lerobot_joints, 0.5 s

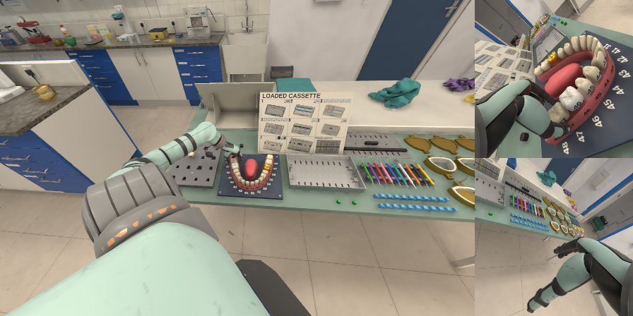R joints 36 -12 18 131 59 -164 57, 439 -224 1041, 0 0 -100, 100 0 0, 81, tips 13 -10 103, 18 89 104, 3 90 105. L joints -6 56 9 84 105 -70 -34, 372 512 831, 0 0 -100, -84 54 0, 25, tips 12 -13 105, 12 -65 105, 6 -37 58. Torso joints 301. Base. Head 52 45. Camera 78 66 1429, 39 55 -74, 78 -62 -5
{"right_j1.pos": 35.6, "right_j2.pos": -12.4, "right_j3.pos": 18.2, "right_j4.pos": 130.6, "right_j5.pos": 59.2, "right_j6.pos": -164.4, "right_j7.pos": 56.8, "right_grip.pos": 100, "right_thumb_x.pos": 12.6, "right_thumb_y.pos": -10.3, "right_thumb_z.pos": 103.3, "right_index_x.pos": 17.8, "right_index_y.pos": 89.0, "right_index_z.pos": 104.3, "right_middle_x.pos": 3.4, "right_middle_y.pos": 89.6, "right_middle_z.pos": 105.3, "left_j1.pos": -5.5, "left_j2.pos": 55.8, "left_j3.pos": 8.6, "left_j4.pos": 83.8, "left_j5.pos": 105.1, "left_j6.pos": -69.9, "left_j7.pos": -34.1, "left_grip.pos": 31, "left_thumb_x.pos": 12.5, "left_thumb_y.pos": -13.5, "left_thumb_z.pos": 104.5, "left_index_x.pos": 12.2, "left_index_y.pos": -64.9, "left_index_z.pos": 105.2, "left_middle_x.pos": 5.7, "left_middle_y.pos": -36.8, "left_middle_z.pos": 57.7, "t1.pos": 300.9, "forward.pos": 0.0, "left.pos": 0.0, "turn_left.pos": 0.0, "pan.pos": 51.5, "tilt.pos": 44.9}

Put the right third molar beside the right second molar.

{"right_j1.pos": 35.6, "right_j2.pos": -12.4, "right_j3.pos": 18.2, "right_j4.pos": 130.6, "right_j5.pos": 59.3, "right_j6.pos": -164.4, "right_j7.pos": 56.8, "right_grip.pos": 100, "right_thumb_x.pos": 12.6, "right_thumb_y.pos": -10.3, "right_thumb_z.pos": 103.3, "right_index_x.pos": 17.8, "right_index_y.pos": 89.0, "right_index_z.pos": 104.3, "right_middle_x.pos": 3.4, "right_middle_y.pos": 89.6, "right_middle_z.pos": 105.3, "left_j1.pos": -7.3, "left_j2.pos": 59.2, "left_j3.pos": 10.3, "left_j4.pos": 87.7, "left_j5.pos": 107.1, "left_j6.pos": -71.0, "left_j7.pos": -30.0, "left_grip.pos": 31, "left_thumb_x.pos": 12.6, "left_thumb_y.pos": -12.7, "left_thumb_z.pos": 104.5, "left_index_x.pos": 12.2, "left_index_y.pos": -65.3, "left_index_z.pos": 105.2, "left_middle_x.pos": 4.7, "left_middle_y.pos": -36.6, "left_middle_z.pos": 62.0, "t1.pos": 300.9, "forward.pos": -0.1, "left.pos": 0.0, "turn_left.pos": 0.0, "pan.pos": 51.5, "tilt.pos": 44.9}
